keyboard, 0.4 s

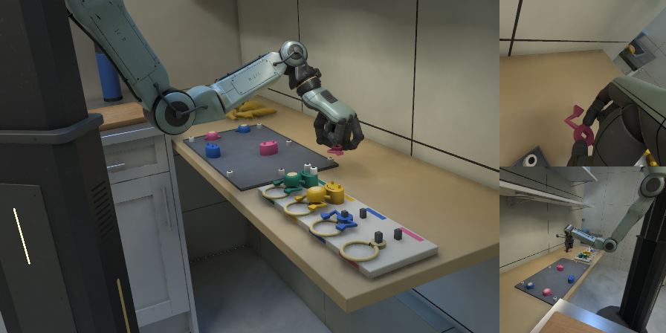R 191 428 1188, -1 100 2, 76 2 -65, 14, tips 23 34 129, 23 79 131, 8 54 76, -13 52 68. Base. Camera 493, -3 36 93, 100 8 0

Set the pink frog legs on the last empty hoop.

> d30 s120 e28 x14
